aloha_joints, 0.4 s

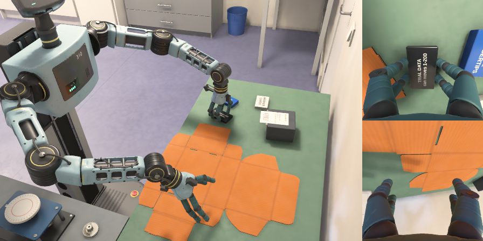R joints 73 41 -86 73 69 -40 -57, 688 -209 891, 60 24 -76, -14 97 19, 112, tips 19 -66 131, 19 66 131, -19 66 131, -19 -66 131. L joints 72 34 -85 51 82 -76 -94, 594 309 817, 0 0 -100, 35 94 0, 50, tips 19 32 130, 19 -34 131, -19 -34 131, -19 33 131. Torso joints 699. Base. Camera 896 -790 1770, -31 69 -65, 93 36 -7
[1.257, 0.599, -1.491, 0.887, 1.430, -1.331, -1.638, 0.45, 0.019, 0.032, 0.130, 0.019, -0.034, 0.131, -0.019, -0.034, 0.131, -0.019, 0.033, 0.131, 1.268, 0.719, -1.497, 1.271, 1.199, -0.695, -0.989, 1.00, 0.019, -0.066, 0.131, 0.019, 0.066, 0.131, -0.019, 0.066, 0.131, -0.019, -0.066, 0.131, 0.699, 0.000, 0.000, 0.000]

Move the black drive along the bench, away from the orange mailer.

[1.291, 0.693, -1.473, 0.999, 1.434, -1.383, -1.625, 0.31, 0.019, 0.016, 0.127, 0.019, -0.009, 0.124, -0.019, -0.008, 0.124, -0.019, 0.008, 0.124, 1.268, 0.720, -1.497, 1.273, 1.197, -0.696, -0.987, 1.00, 0.019, -0.066, 0.131, 0.019, 0.066, 0.131, -0.019, 0.066, 0.131, -0.019, -0.066, 0.131, 0.699, 0.000, 0.000, 0.000]
